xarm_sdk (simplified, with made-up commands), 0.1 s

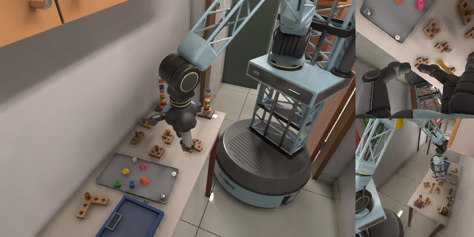R 714 93 813, -10 -12 -99, -23 -96 14, 16, tips 0 -21 158, 30 124 157, 0 18 160, -30 124 157. Base. Camera 1022 551 1357, -42 -65 -63, -84 55 -1
arm.set_servo_cartesian([713.6, 92.8, 813.1, 172.0, 3.9, -14.1])
arm.set_gripper_position(88)
arm.move_thumb(0.0, -21.1, 158.0)
arm.move_index(30.3, 124.4, 157.0)
arm.move_middle(0.0, 18.1, 159.8)
arm.move_ring(-30.3, 124.5, 156.9)
base.move(0.0, 0.0, 0.0)

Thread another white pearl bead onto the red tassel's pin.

arm.set_servo_cartesian([733.5, 104.2, 798.3, 172.2, 2.8, -24.0])
arm.set_gripper_position(90)
arm.move_thumb(0.0, -21.3, 158.2)
arm.move_index(30.3, 124.5, 156.9)
arm.move_middle(0.0, 18.4, 160.0)
arm.move_ring(-30.3, 124.6, 156.8)
